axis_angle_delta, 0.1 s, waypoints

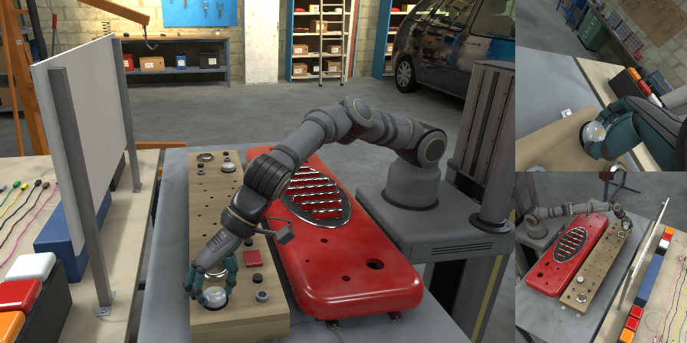R 614 340 925, 0 0 -100, 95 33 0, 32, tips 13 16 104, 18 61 105, 3 62 105. Base. Camera 623 846 1374, -15 -90 -41, -99 16 0

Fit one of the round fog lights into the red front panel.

position: 0.1 0.0 0.0; gripper: 1.7; thumb: 0.1 1.7 -0.4; index: -0.1 -1.1 -0.3; middle: 0.0 -0.7 -0.2
base: 0.1 0.0 0.0
